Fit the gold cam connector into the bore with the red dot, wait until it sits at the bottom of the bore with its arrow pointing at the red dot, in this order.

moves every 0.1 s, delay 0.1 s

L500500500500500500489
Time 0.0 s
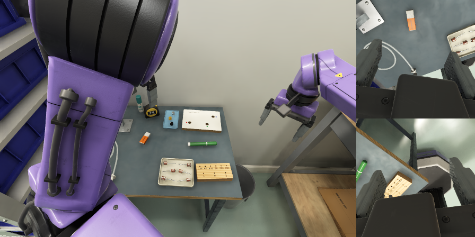C547 R579606338500600500577500436094e583550254 L468597365500600500577500436094e486511289

L504503505500497500500
L510507513500493500477
L518515524500487500500
L525523533500482500489
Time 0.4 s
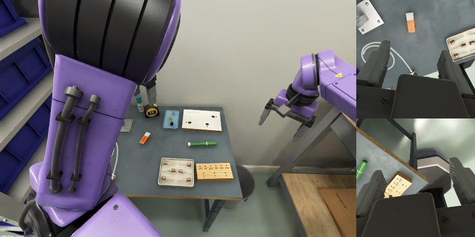C547 R579606338500600500577500436094e583551254 L470598367500600500579500439071e486512290

L529531538500478500500
R500500500 L529537539500477500489e517529539
L528541537501476500500
L526545535501476500488
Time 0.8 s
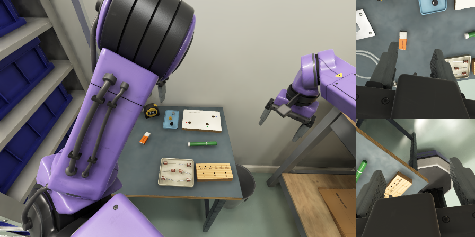C547 R579606338500600500577500436094e583550254 L479607379500600499591500459049e490518301

L523549531501475500500
L520553528501475500489
L517556523501475499500e512538530
L514558519501476499500
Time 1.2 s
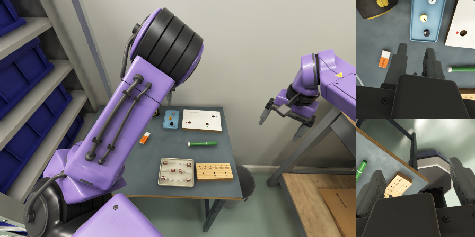C547 R579606338500600500577500436094e583550254 L485621388499600499598501482026e494529313

L510554514501478499500
L506548509501481500500
L503534505501486500500
L501520502
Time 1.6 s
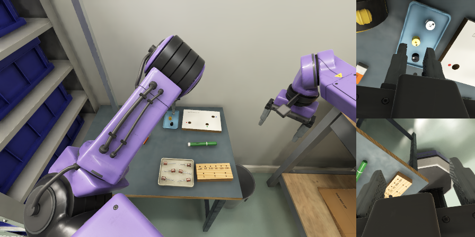C547 R579607338500600500577500436094e583550253 L489640393500600499600500509026e497541322

hold
hold
hold
L500500500
L500501500
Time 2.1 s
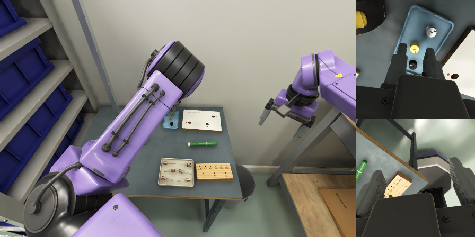C547 R579607338500600500577500436094e583551254 L489644394500600500599500514026e498544323

L500507500
L500514500
L500517500
L499515500
L500509500
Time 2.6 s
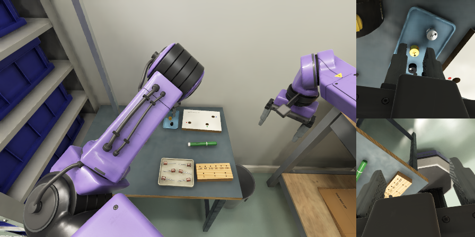C547 R579607338500600500577500436094e583551254 L489647394500600500599500514026e498546324

L500505499
hold
hold
L500500500
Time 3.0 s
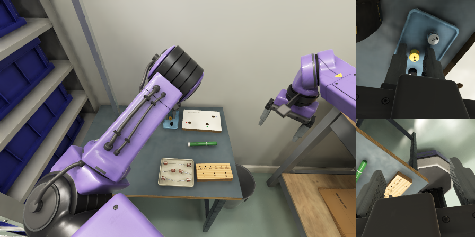C547 R579607338500600500577500436094e583551254 L489650394500600500599500514026e498547325

L500500500500500500474
hold
hold
hold
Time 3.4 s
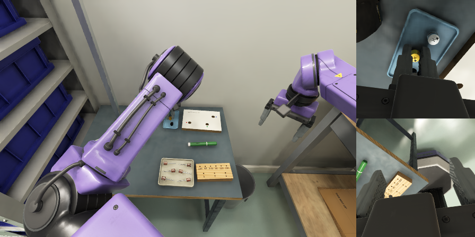C547 R579607338500600500577500436094e583551254 L489650394500600500599500514014e498547325

L500498500
L500494500e502499497
L500488500
L500483500
L500481500
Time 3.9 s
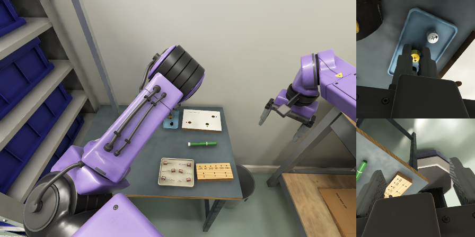C547 R579606337500600500577500436094e583550254 L489647394500600500599500514014e498547324

L500485500
hold
hold
hold
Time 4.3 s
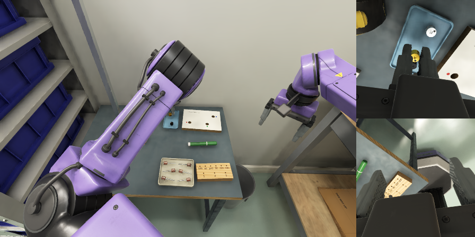C547 R579606338500600500577500436094e583550254 L489643394500600500599500514014e498544323

L500500499500501500500
L503499499500507500500
L506499498500514500500
L509498497500521500500
L510498496500524500500
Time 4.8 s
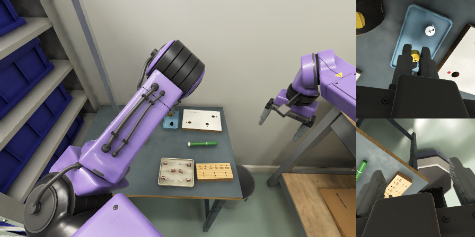C547 R579606338500600500577500436094e583550254 L490643394500600500600500508014e498544323

L511498496500526500500e503498496
L511499496500526500500
L511499496500526500500
L511499496500526500500
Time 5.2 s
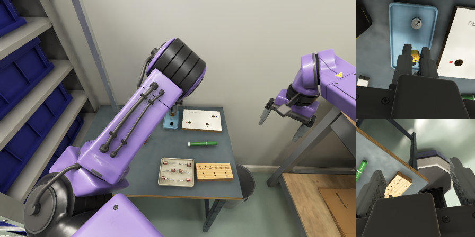C547 R579606338500600500577500436094e583550254 L493642393500600500598500480014e498543322

L511499496500526500500
L511499496500526500500
L511499496500526500500
L511499496500526500500
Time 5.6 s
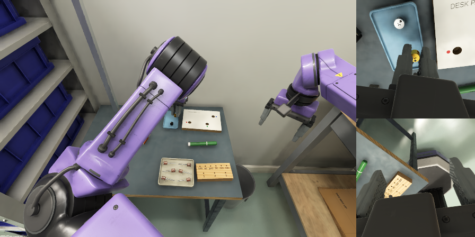C547 R579606338500600500577500436094e583550254 L497642391500600500588500453014e498541321

L511500495500526500500e503498497
L511499495500526500500
L511500495500526500500
L511500495500526500500
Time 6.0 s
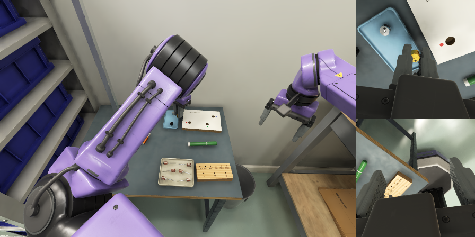C547 R579607338500600500577500436094e583550254 L500642390500600500571500429014e499541320

L511500496500526500500
L510499496500526500500
L511499495500526500500
L510499495500526500500
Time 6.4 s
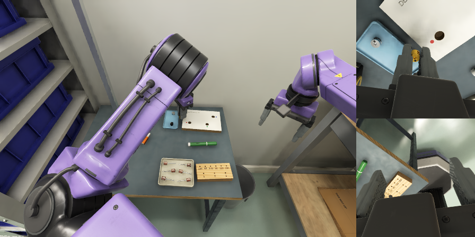C547 R579607338500600500577500436094e583551254 L504642388500600500547500412014e498540319

L510500495500526500500e501499497
L510500495500526500500
L510501495500526500500
L510501495500526500500
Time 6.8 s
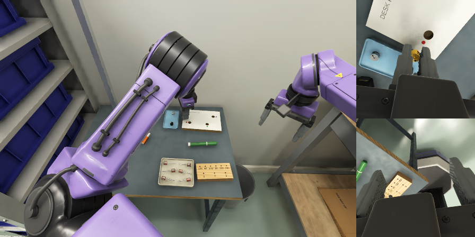C547 R579606338500600500577500436094e583550254 L507642387500600500520500402014e498539319

L510501495500525500500
L510500495500525500500
L510501495500526500500
L509501495500526500500
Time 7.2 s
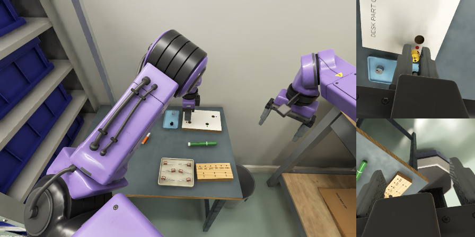C547 R579606338500600500577500436094e583550254 L510642385500600500491500400014e498538319

L509502496500525500500e501500500
L508503496500523500500
L506502497500516500500
L503502498500509500500
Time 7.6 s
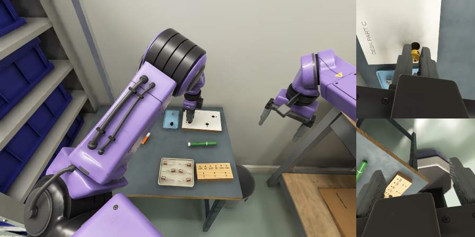C547 R579606338500600500577500436094e583550254 L513643384500600500464500407014e498538319

hold
hold
hold
hold
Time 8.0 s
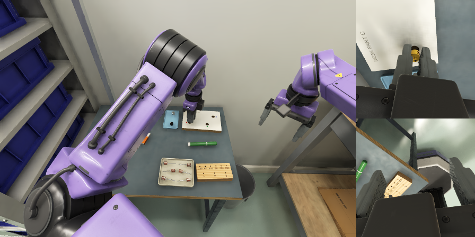C547 R579607338500600500577500436094e583551254 L514643384500600500456500410014e498538319

L500502500
L499504500
L499506500
L499506501
L499506501
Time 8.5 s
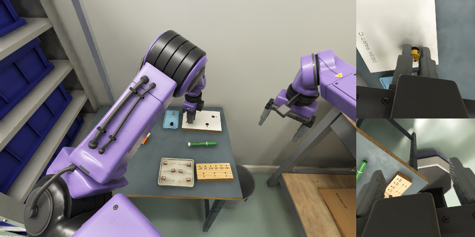C547 R579607338500600500577500436094e583550254 L514645384500600500456500410014e498538319

L500504500
L500504500
L500503499
L500503500
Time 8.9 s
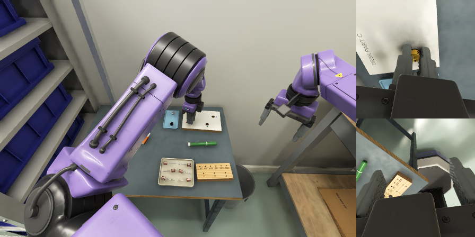C547 R579607338500600500577500436094e583550254 L514646384500600500456500410014e498539320

L500504500
L500505500
hold
hold
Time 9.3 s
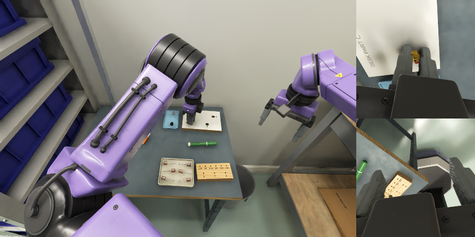C547 R579607338500600500577500436094e583550254 L514648384500600500456500410014e498540320

L500501500
hold
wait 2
L500499500500500500510
L500499500500500500508
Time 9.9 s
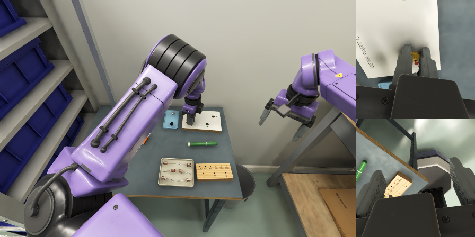C547 R579607338500600500577500436094e583550254 L514648384500600500456500410019e498541320

hold
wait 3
L500499499
L500494499
L498486500500500500523
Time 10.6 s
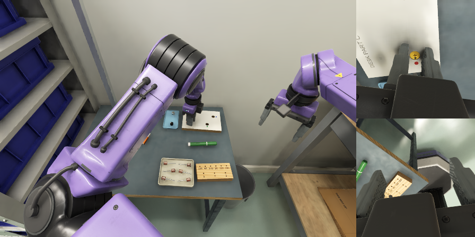C547 R579607338500600500577500436094e583550254 L514648384500600500456500410022e498540320

L493472503
L486460506500500500537
L477451511e484475492
L471450513500500500523e482477494
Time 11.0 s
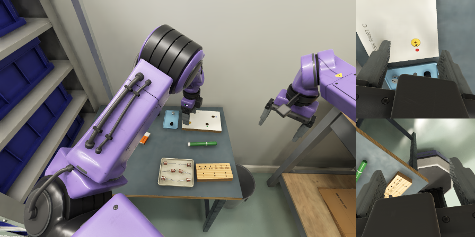C547 R579607338500600500577500436094e583551254 L511639385500600500456500410070e496536319

L473460513
L479472510
L488485506
hold
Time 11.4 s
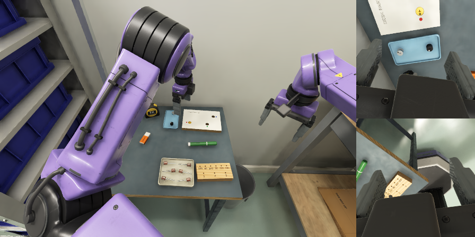C547 R579606338500600500577500436094e583550254 L503626389500600500456500410094e490530317

hold
hold
hold
hold
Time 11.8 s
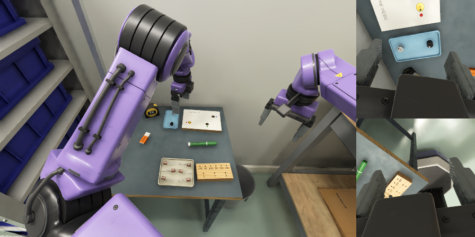C547 R579606338500600500577500436094e583550254 L502625389500600500456500410094e489529317

hold
hold
hold
hold
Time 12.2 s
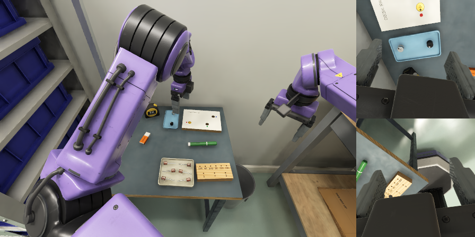C547 R579606338500600500577500436094e583550254 L502625389500600500456500410094e490529317

hold
hold
hold
hold
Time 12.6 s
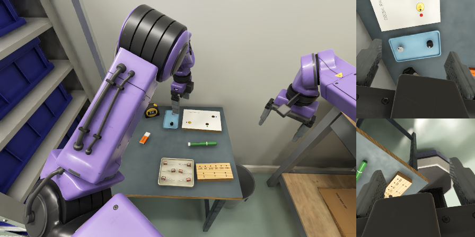C547 R579606338500600500577500436094e583550254 L502625389500600500456500410094e490529317

hold
hold
hold
hold
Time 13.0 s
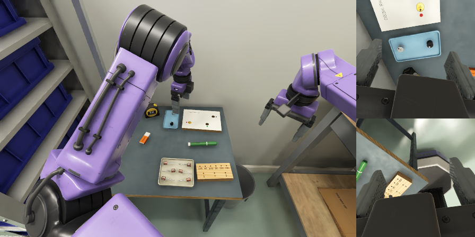C547 R579606338500600500577500436094e583550254 L502625389500600500456500410094e490529317

done
